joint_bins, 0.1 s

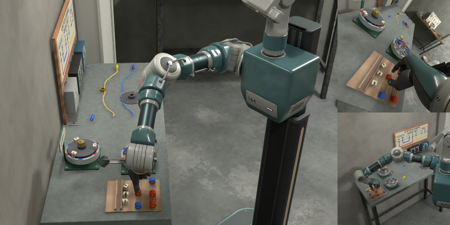R joints 101 2 -124 52 -65 108 -10, 586 -59 47, 0 0 -100, -62 -79 0, 10, tips 15 29 124, 15 65 125, 6 44 74, -10 40 66, -21 39 59. Torso joints 630. Base. Camera 1256 846 1063, -55 -62 -55, -75 66 1

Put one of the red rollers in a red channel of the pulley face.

126 128 128 128 127 126 129 21 128 130 128 128 127 128 128 128 128 128 128 128 128 128 128 128 128 128 128
